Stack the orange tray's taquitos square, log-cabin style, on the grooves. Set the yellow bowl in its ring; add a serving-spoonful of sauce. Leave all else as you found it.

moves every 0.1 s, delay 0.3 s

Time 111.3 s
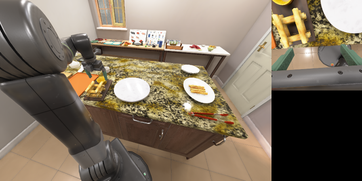C542 R437590378502599511598500478110e457510285 E458542

B435457501
B435457501
B434457500
B435457500
B435457501
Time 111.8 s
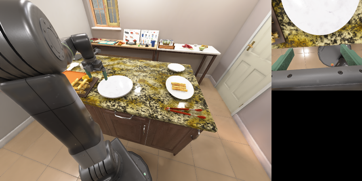C542 R437590378502599511598500478110e457510285 E458542

B436458501
B436458501
B438459500
B438459500
B439460500
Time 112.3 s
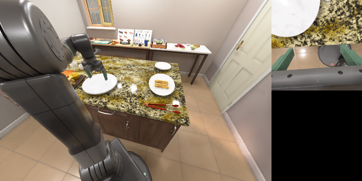C542 R437590378502599511598500478110e457510285 E458542

B441461501
B443462501
B444463501
B445464501
B446465500
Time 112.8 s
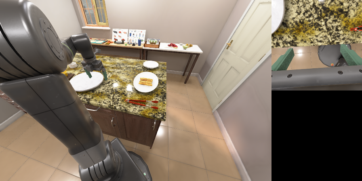C542 R436590378502599511598500478110e457510285 E458542

B448466500
B451467500
B453469501
B455470501
B457472501
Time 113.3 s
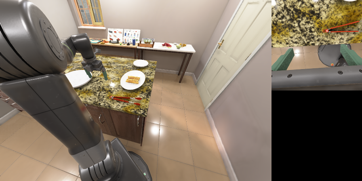C542 R436590378502599511598500478110e456510285 E458542

B460474500
B462475500
B465477500
B468478500
B470480500
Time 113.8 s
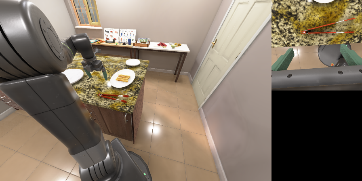C542 R436590378502599511598500478110e457510285 E458542

B473482501
B476484501
B479486500
B481488500
B484490500
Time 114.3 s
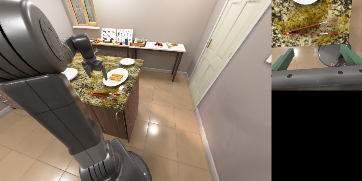C542 R436590378502599511598500478110e456510285 E458542

B487492500
B491494500
B494496500
hold
B498496500
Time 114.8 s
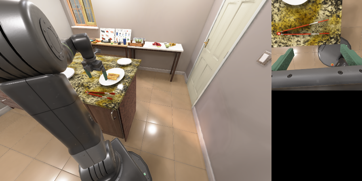C542 R436590378502599511598500478110e456510285 E458542

B497489500
B494478500
B492467500
B489456500
B487448500
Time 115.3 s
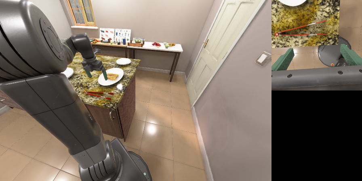C542 R437590378503599511598500478110e458510285 E458542

B485442500
B484438500
B483435500
B483434500
B484436499
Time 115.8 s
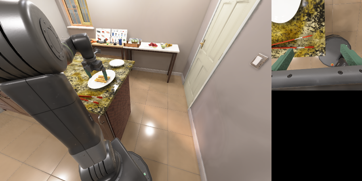C542 R437590378502599511598500478110e457510285 E458542

B485440499
B486445500
B488452500
B490460500
B492470500
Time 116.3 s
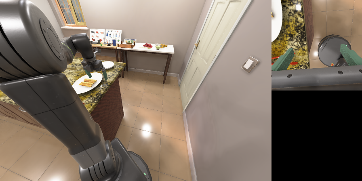C542 R436590378502599511598500478110e456510284 E458542

B495481500
hold
B502497500
B505495500
B509488500
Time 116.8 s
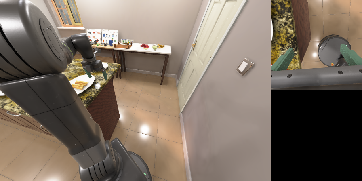C542 R436590378502599511598500478110e456510284 E458542

B512482500
B516477500
B519474500
B522470500
B525465500
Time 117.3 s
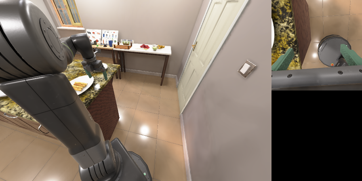C542 R437590378502599511598500478110e457510285 E458542

B528461500
B531457500
B533454500
B535451500
B537448500
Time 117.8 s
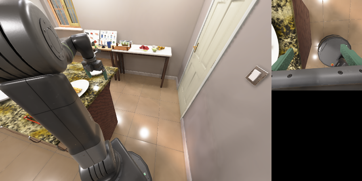C542 R437590378502599511598500478110e457510285 E458542

B539445500
B541443500
B542442500
B543441499
B544439499
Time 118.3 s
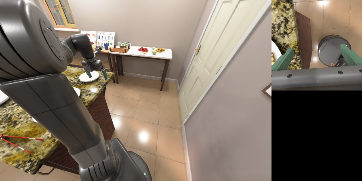C542 R436590378502599511598500478110e457510285 E458542

B545438500
B544438500
B544439500
B543440500
B543441500
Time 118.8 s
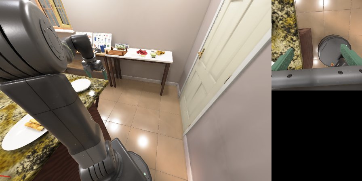C542 R437590378502599511598500478110e457510285 E458542

B542442500
B541444500
B539446500
B536449500
B534452500
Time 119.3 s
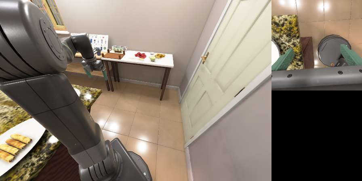C542 R436590378502599511598500478110e457510284 E458542

B532455500
B530459500
B527463500
B524467499
B521471500
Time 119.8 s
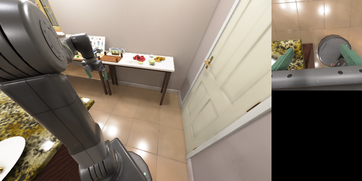C542 R436590378502599511598500478110e457510284 E458542

B518475500
B514480500
B511485500
B507490500
B504495500
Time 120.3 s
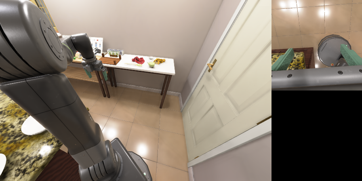C543 R436590378502599510598500478110e457510284 E458542

B502497500
B503495500
B507491500
B511485500
B515480500
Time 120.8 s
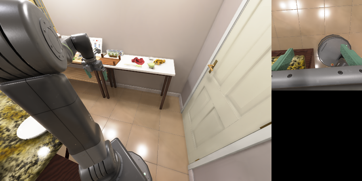C542 R437590378502599511598500478110e457510285 E458542

B518475500
B521471500
B524467500
B527463500
B530458500
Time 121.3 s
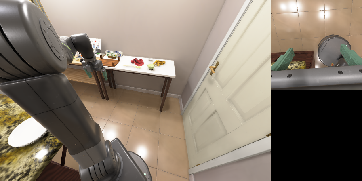C542 R437590378502599511598500478110e457510285 E458542

B532455500
B535452500
B537449500
B539446500
B540444500
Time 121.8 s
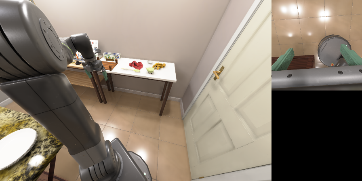C542 R436590378502599511598500478110e457510285 E458542

B542443500
B543441500
B544440500
B544439501
B544439501
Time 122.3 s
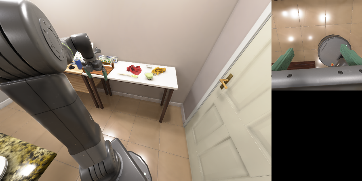C542 R437590378502599511598500478110e457510285 E458542

B544439500
B544439500
B543440500
B542442500
B541444500
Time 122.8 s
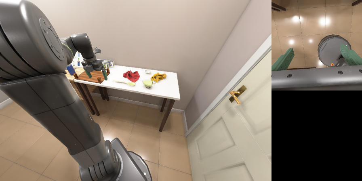C542 R437590378502599511598500478110e457510285 E458542

B539446500
B537449500
B535452500
B533455500
B530458500
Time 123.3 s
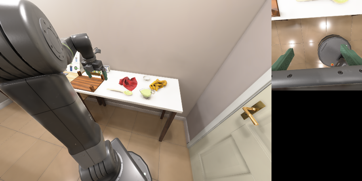C542 R436590378502599511598500478110e457510284 E458542

B527462500
B525466500
B522470500
B518475500
B514480500
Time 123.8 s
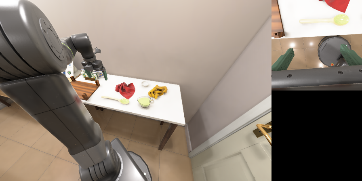C542 R436590378502599511598500478110e457510284 E458542

B511485500
B508489500
B504494500
hold
hold
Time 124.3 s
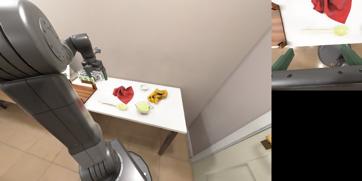C542 R436590378502599511598500478110e457510284 E458542

hold
hold
hold
R501504499500495500460
R503510499501489500460
R505518499501481501460
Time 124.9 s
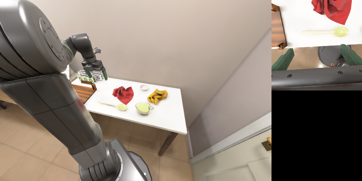C542 R437590378502599511598500478110e457510285 E458542

R506523498501475501500
R507526498501472500500
R507526498501472500460
R507527498501471501466
R508527498502471501500
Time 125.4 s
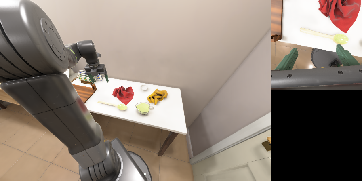C542 R439600378497599512599501514070e457510285 E458542

R508526498502471501500
R507526497501471501500
R507528498501471500500
R507530498502471500500
R507533497502471501500
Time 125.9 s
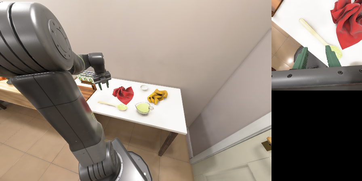C542 R443614377489599510578502563036e457511290 E458542

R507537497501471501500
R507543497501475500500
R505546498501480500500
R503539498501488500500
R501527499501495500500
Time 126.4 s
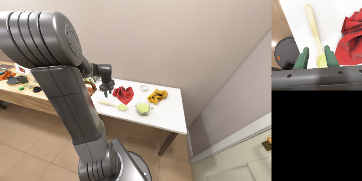C542 R447633376484599506537501593036e456514303 E458542

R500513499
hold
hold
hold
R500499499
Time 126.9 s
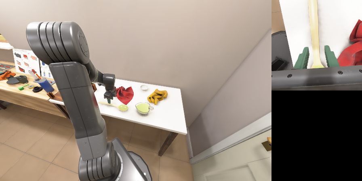C542 R447646376483598505526500596036e454518312 E458542

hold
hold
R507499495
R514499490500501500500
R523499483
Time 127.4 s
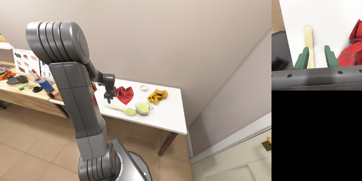C542 R447646376483598505527500596036e454518312 E458542

R529500479500501500500
R526499482500501500500
R518499487
R509500493
hold
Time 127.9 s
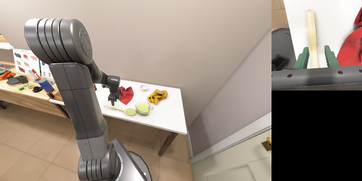C542 R459646369483598505528500596036e459516308 E458542

R500500499
hold
R500500499
R504505497
R508511495
R510519494500499500500
R510524494
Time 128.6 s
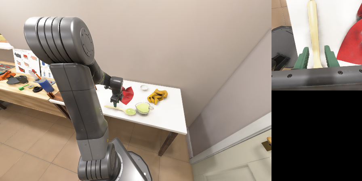C542 R462646367483598505528500596036e460516307 E458542

R507523495
R502517498
R500509499
hold
hold
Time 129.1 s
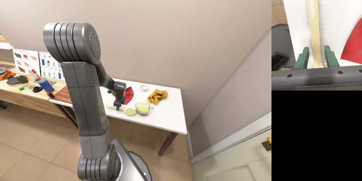C542 R466657364483598505527500596036e462520316 E458542

hold
R499500499500500500464
hold
hold
hold
hold
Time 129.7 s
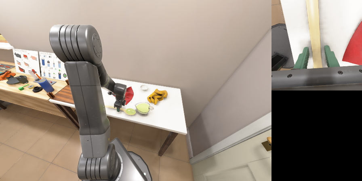C542 R466658364483598505527500596035e462520317 E458542

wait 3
R498490498
R496478496
R494464493
R493454492
R493448492
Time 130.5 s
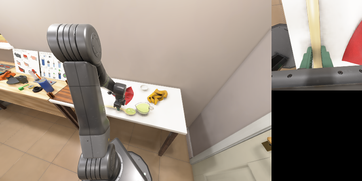C542 R465654364483598505527500596019e461518313 E458542

R497448493500499501500
R510453498501498504500
R525461504502497508500
R538474509502497512500
R545485511503497514500
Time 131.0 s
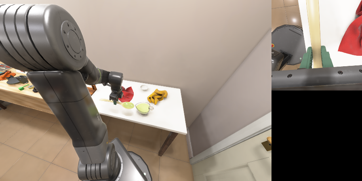C542 R465629361481598505526500597019e463511289 E458542

R544490509505497518500
R538490505506498521500
R527492501505499519500
R516494499503499515500
R505497498502499508500
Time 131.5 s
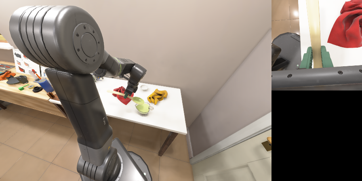C542 R486619365453587510521500598019e473512295 E458542

hold
hold
hold
R500500500
hold
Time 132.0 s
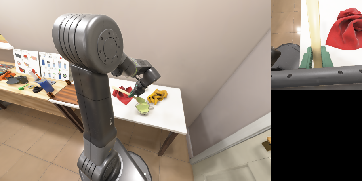C542 R490618365441580512520500598019e479514299 E458542

hold
R499500499
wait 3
R502505499500500502500
R505510499501500505500
R505516499501501505500
R504519498501501504500
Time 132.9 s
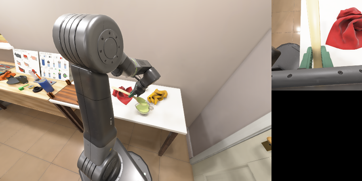C542 R490618365441580512520500598019e479515300 E458542

R501519498
R500518499
R498518499
R498518499
R498516500500500499500
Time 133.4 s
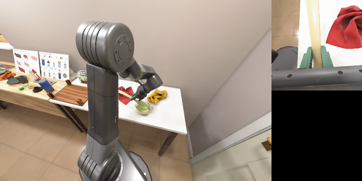C542 R492627365435575514521500598019e485518307 E458542

R498514500499500497500
R497511500498500493500
R496509500498500488500
R494508500497500484500
R494509500496500482500
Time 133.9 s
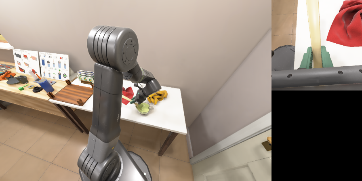C542 R491636365438577513521500598019e486520311 E458542

R495509501496500482500
R496508500496500484500
R497505500497500487500
R498503500498500489500
R498500500499500490500
